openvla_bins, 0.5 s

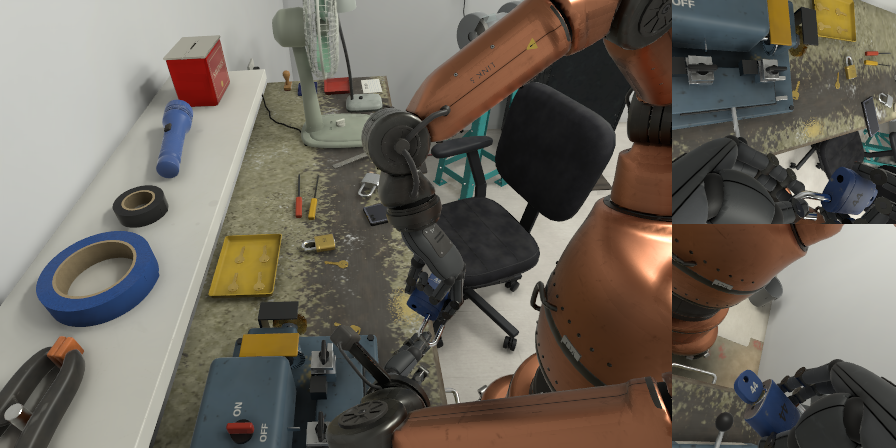R 119 91 586, -20 72 66, 79 52 -33, 38, tips 7 24 106, 21 74 107, 2 76 110, -8 34 56. L 107 148 544, 61 -49 62, 29 -59 -75, 1, tips 13 -31 104, 19 -45 105, 4 -45 105, -8 -34 51. Camera 768, -7 -75 -66

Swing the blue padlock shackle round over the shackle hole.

128 128 128 125 133 123 75 128 128 128 128 128 128 128 128 128 128 128 128 128 128 128 142 113 146 0 128 128 128 128 128 128 128 128 128 128 127 126
